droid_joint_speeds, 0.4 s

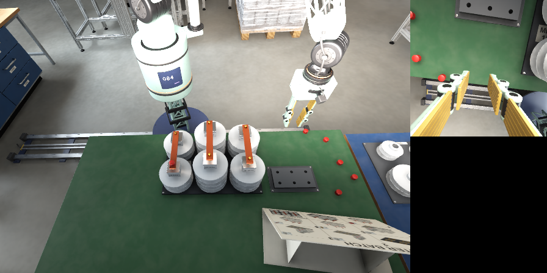R joints -35 47 105 -2 29 56, 657 429 143, -1 -2 -100, -34 -94 2, 42. Torso joints 202. Base. Camera 1078 -78 852, -56 14 -82, 32 94 -6

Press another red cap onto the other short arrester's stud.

[-0.21, 0.25, -0.29, 0.00, 0.04, 0.21, 0.76, 0.000, 0.000, 0.000, 0.000]
